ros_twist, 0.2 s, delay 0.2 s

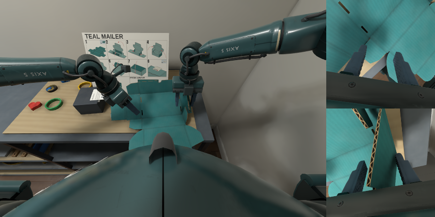R 449 -92 106, -12 -1 -99, -2 -100 1, 54. L 410 123 120, 4 -39 -92, -77 -59 22, 51. Base. Head 0 52. Camera 101 1 510, 62 0 -79, 0 -100 0

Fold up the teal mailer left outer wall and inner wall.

right_twist: {linear: {x: 0.027, y: -0.021, z: 0.151}, angular: {x: -0.09, y: -0.10, z: -0.01}}
right_gripper: {position: 0.054}
left_twist: {linear: {x: 0.087, y: -0.053, z: 0.012}, angular: {x: 0.23, y: 0.30, z: 0.61}}
left_gripper: {position: 0.000}
cmd_vel: {linear: {x: 0.003, y: 0.004}, angular: {z: 0.00}}
head: {pan: 0.00, tilt: 0.00}
